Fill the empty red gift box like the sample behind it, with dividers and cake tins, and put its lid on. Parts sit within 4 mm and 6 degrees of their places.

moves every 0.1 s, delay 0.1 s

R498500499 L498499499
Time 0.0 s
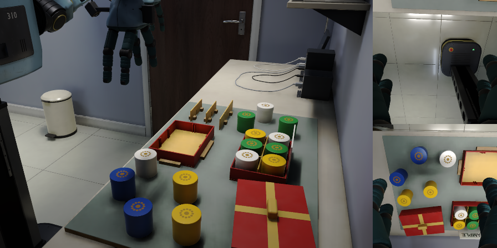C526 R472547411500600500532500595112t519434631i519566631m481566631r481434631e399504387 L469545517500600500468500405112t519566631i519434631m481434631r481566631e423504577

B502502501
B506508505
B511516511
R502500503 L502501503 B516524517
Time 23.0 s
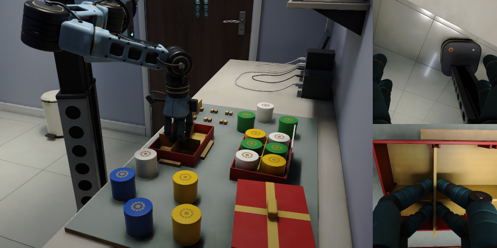C526 R494608447502600503532497595000t519493630i519506631m481506630r481493630e422529431 L515545637500600500508500400112t519566631i519434631m481434631r481566631e449505674

R500502501500500500500
hold
hold
R499500500
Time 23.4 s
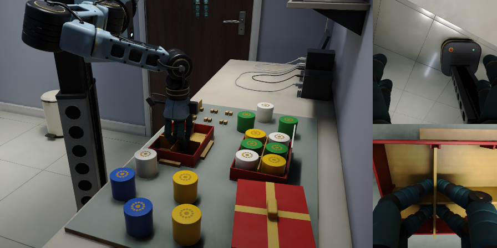C526 R494609447502600503532497595000t519493630i519506631m481506630r481493630e423529430 L515545637500600500508500400112t519566631i519434631m481434631r481566631e449505674

Rt500511495i500481489m500482490r500518489
R499499500t500504498i500493497m500494497r500507497
R499498500t500499500i500501500m500501500r500499500
Rt500497500i500503500m500503500r500497500
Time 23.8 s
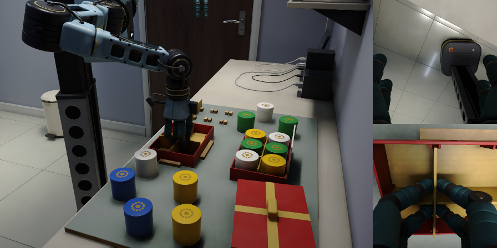C526 R494609447502600503532497595000t519493630i519507631m481506631r481492630e423529430 L515545637500600500508500400112t519566631i519434631m481434631r481566631e449505674

R499496501t500495500i500505500m500505500r500495500
R499489501t500492500i500509500m500509500r500492500
R500482502500501500500i500507499m500507500
R505478508500505500500t500493500i500508499m500508500r500494500
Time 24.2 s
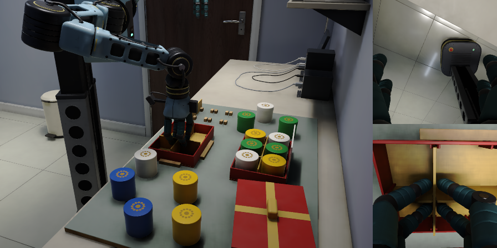C526 R494608447502600503532497595008t519488631i519512631m481511631r481488630e422529430 L515545637500600500508500400112t519566631i519434631m481434631r481566631e449505674

R510479517500510500500i500504500
R514485525500516500500
R516493530500520500500
R516497532500522500500
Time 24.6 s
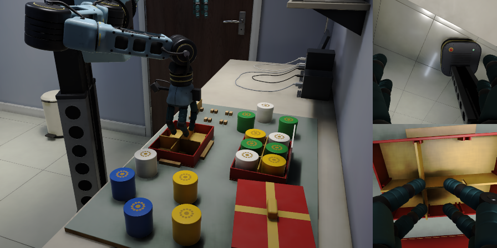C526 R497601451502600502539497592021t519481631i519518631m481518631r481482630e425529430 L514545637500600500508500400112t519566631i519434631m481434631r481566631e449505674

R516499532500523500500
R514499533500523500500
R513499534500523500500
R512498535500523500500
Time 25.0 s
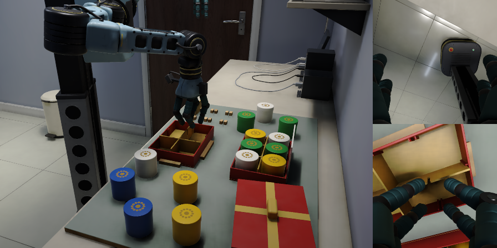C526 R503600463502600501565498576022t519481631i519519631m481519631r481482630e435531428 L515545637500600500508500400112t519566631i519434631m481434631r481566631e449505674

R511498535500523500500
R510499535500523500500
R509499535500523500500
R507499536501523500500
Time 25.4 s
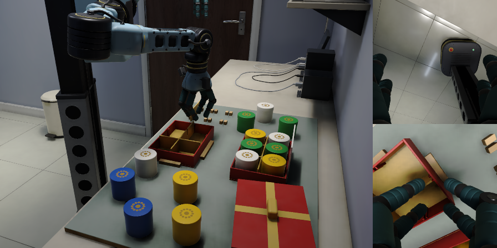C526 R508600476501600500584499554022t519481631i519519631m481519631r481482630e448534429 L515545637500600500508500400112t519566631i519434631m481434631r481566631e449505674

R506499536501523500500
R504499536501523500500
R503498536500522500500
R501498537500522500500e534505513
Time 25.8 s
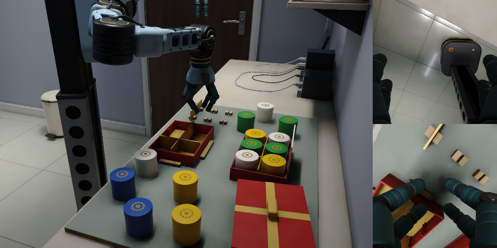C526 R510599488501600500596499529022t519481631i519519631m481519631r481482630e460538431 L515545637500600500508500400112t519566631i519434631m481434631r481566631e449505674

R500499537500523500500
R499499536501523500500
R498499536501523500500
R497499536501523500500
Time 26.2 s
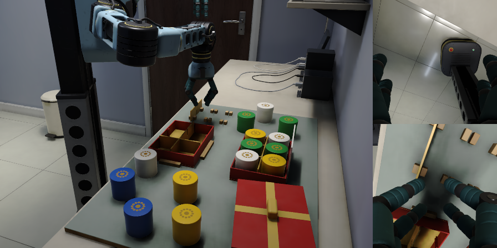C526 R511599502501600499600499501022t519481631i519519631m481519631r481482630e472540436 L515545637500600500508500400112t519566631i519434631m481434631r481566631e449505674

R495499536501523500500
R495499531501520500500
R495499525501516500500
R496499515501510500500
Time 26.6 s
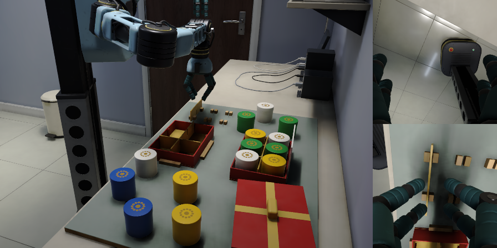C526 R510599514500600499597499474022t519481631i519519631m481519631r481482630e482542443 L515545637500600500508500400112t519566631i519434631m481434631r481566631e449505674

hold
hold
hold
hold
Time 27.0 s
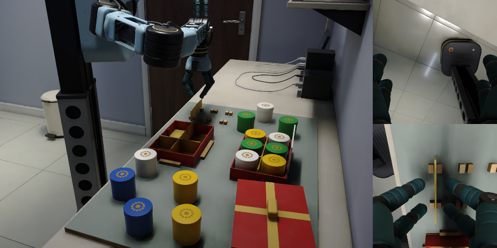C526 R509599518500600500594500466022t519481631i519519631m481519631r481482630e485543446 L515545637500600500508500400112t519566631i519434631m481434631r481566631e449505674

R498505496
R497510492
R496516489
R495518487
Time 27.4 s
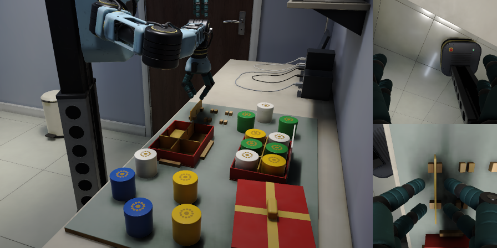C526 R509600517500600500594500466022t519481631i519519631m481519631r481482630e483543445 L515545637500600500508500400112t519566631i519434631m481434631r481566631e449505674

R496518490
R497516493t500504500i500495500m500496500r500503500e496501498
R498513497
R499509499i500495500m500496501r500503501
